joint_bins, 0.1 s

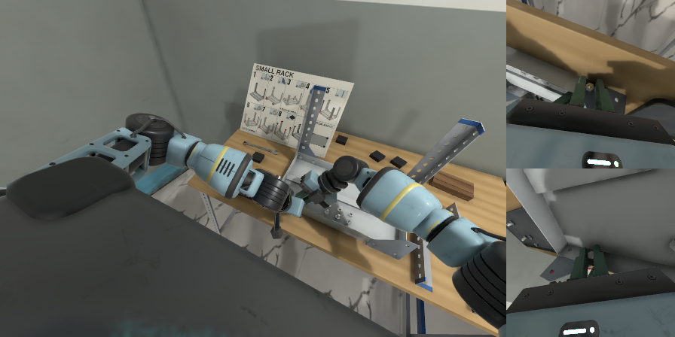R joints 84 7 -88 59 105 -64 -141, 494 67 25, -24 51 -83, -1 -85 -52, 12. L joints 88 32 -104 112 38 -61 98, 461 72 22, 43 -22 -87, 1 97 -24, 18. Torso joints 477. Base. Head 28 49. Camera 133 37 576, 58 31 -75, 47 -88 0

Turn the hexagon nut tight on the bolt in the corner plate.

128 128 128 128 128 128 128 0 124 134 131 127 126 144 129 42 128 128 128 128 128 128
